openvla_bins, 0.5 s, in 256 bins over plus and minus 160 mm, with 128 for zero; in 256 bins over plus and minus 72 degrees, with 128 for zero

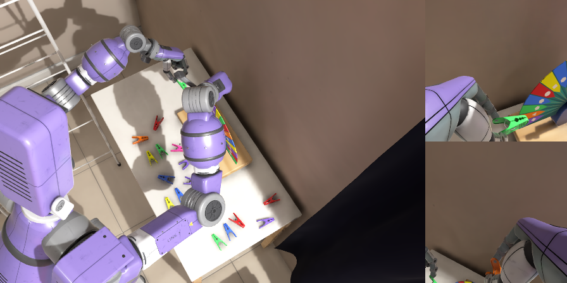R -10 -166 1287, -26 5 97, 81 -54 24, 11, tips 15 29 124, 15 65 125, 6 45 64, -10 43 56. L -116 -224 1474, 18 69 70, -87 44 -21, 11, tips 15 -29 124, 15 -65 125, 6 -45 64, -10 -43 57. Base. Camera 1462, 3 -38 -93

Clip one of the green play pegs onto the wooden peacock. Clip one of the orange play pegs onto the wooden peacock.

124 122 140 134 127 137 0 129 123 129 128 132 129 128 128 128 128 128 128 141 115 133 130 127 127 0 128 130 129 128 125 129 128 128 128 128 128 128 128 128 128
